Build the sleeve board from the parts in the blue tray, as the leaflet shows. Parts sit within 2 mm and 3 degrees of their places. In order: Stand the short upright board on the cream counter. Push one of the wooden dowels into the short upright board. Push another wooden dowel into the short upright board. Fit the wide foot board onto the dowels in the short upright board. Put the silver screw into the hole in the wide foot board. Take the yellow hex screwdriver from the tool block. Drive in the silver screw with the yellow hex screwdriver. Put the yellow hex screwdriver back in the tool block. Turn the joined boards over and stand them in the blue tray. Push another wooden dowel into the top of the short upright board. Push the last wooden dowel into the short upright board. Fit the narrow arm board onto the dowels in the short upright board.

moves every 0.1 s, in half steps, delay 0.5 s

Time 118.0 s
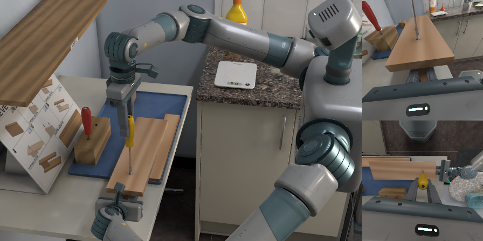C534 R460720554500600501459501409027e509666622 L461779555516541590598500482018e508746433

R502502501500646504500
R503502499501646503500
R502502501501646503500
R502504501501646503500
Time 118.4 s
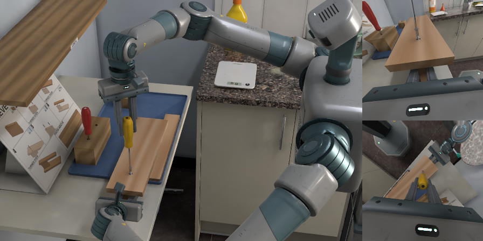C534 R460720554501600501406501467027e509663622 L461779555516540590598500482018e508746433

R502504501501646503500
R502504501501646503500
R502504501501646503500e512472488
R502504501501646503500
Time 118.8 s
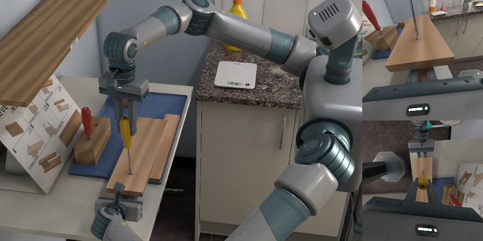C534 R460720554500600501411500546027e511659621 L461779555516541590598500482018e508746433

R502504501501646503500
R501504503501646503500
R501504503501646503500
R501504503501646503500
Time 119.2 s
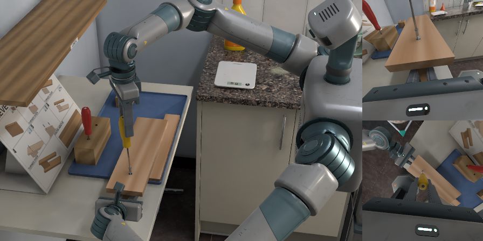C534 R460720554500600501472499596027e512655621 L461779555516541590598499482018e508746433

R501504503501646503500
R502504504501646503500e517466475
R502504504501646503500
R502504504501614503500
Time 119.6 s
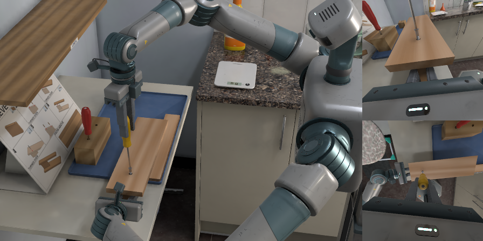C534 R460720553501600501551499586027e515649619 L461779555516541590598500482018e508746433

R502504504502570501500
hold
hold
hold
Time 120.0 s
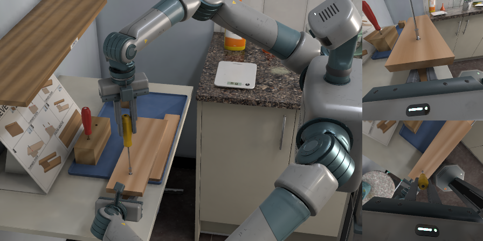C534 R460720553500600501598499522027e517644616 L461779555516541590598500482018e508746433

hold
hold
R503504502502502501529
hold
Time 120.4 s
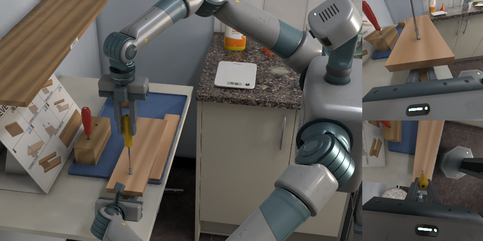C534 R460720553500600501599500483027e519640614 L461779555516541590598500482018e508746433

hold
hold
R503496502500492500500
R503498502500456500500
R502498501498412499500
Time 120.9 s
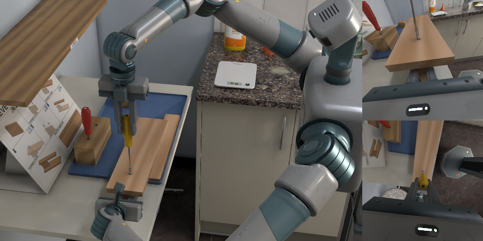C534 R460720554500600501598500482039e519640614 L461779555516541590598500482018e508746433

R501498503498380499500
R502498504499364497500
R502498504501360498500
R503498502500358500500
